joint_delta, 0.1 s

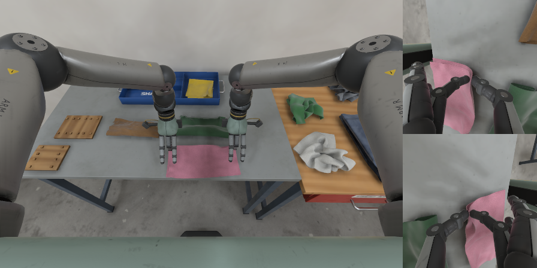R joints 96 17 -124 80 -67 25 -29, 513 -137 47, -28 0 -96, -96 -1 28, 0, tips 0 -11 143, 23 78 145, 0 7 144, -23 78 145. L joints 96 16 -125 82 -65 25 -26, 509 127 46, -27 -1 -96, 96 0 -27, 0, tips 0 10 143, 23 -89 140, 0 -8 145, -23 -84 143. Torso joints 813. Base. Head 0 54. Camera 129 0 669, 58 0 -81, 0 -100 0

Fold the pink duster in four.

R483455477402490551449500t500511495i500500500m500484492r500500499 L482454477399489557448499t500489495i500500500m500517491r500495497 B500500500 E499500
